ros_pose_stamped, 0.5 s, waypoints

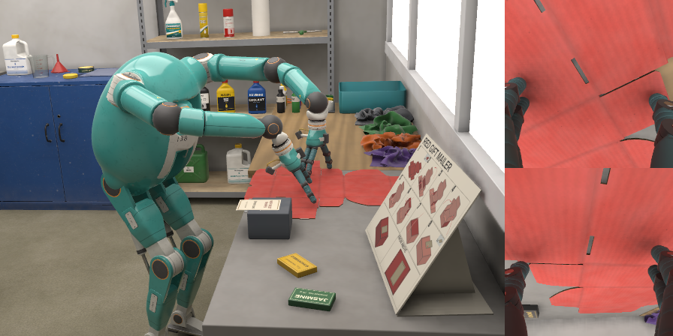R 690 -154 829, 39 28 -88, -53 85 3, 126, tips 0 -75 146, 12 74 147, -12 74 147. L 632 50 822, 0 -1 -100, 19 98 -1, 126, tips 0 75 145, 12 -74 147, -12 -74 147. Base. Camera 1409 -1762 1463, -47 83 -30, 88 48 -4
right_pose: {position: {x: 0.6900, y: -0.1538, z: 0.8290}, orientation: {x: -0.265, y: 0.932, z: 0.082, w: 0.232}}
right_gripper: {position: 0.1261}
right_thumb: {thumb_x: 0.0000, thumb_y: -0.0749, thumb_z: 0.1456}
right_index: {index_x: 0.0115, index_y: 0.0737, index_z: 0.1467}
right_middle: {middle_x: -0.0115, middle_y: 0.0737, middle_z: 0.1467}
left_pose: {position: {x: 0.6320, y: 0.0500, z: 0.8224}, orientation: {x: -0.095, y: -0.995, z: 0.003, w: 0.001}}
left_gripper: {position: 0.1261}
left_thumb: {thumb_x: 0.0000, thumb_y: 0.0751, thumb_z: 0.1454}
left_index: {index_x: 0.0115, index_y: -0.0740, index_z: 0.1466}
left_middle: {middle_x: -0.0115, middle_y: -0.0740, middle_z: 0.1466}
base: {forward: 0.0000, left: 0.0000, turn_left: 0.000}

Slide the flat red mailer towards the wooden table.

right_pose: {position: {x: 0.6885, y: -0.1538, z: 0.8138}, orientation: {x: -0.265, y: 0.932, z: 0.082, w: 0.232}}
right_index: {index_x: 0.0115, index_y: 0.0736, index_z: 0.1468}
right_middle: {middle_x: -0.0115, middle_y: 0.0736, middle_z: 0.1468}
left_pose: {position: {x: 0.6317, y: 0.0502, z: 0.8098}, orientation: {x: -0.097, y: -0.995, z: 0.003, w: 0.001}}
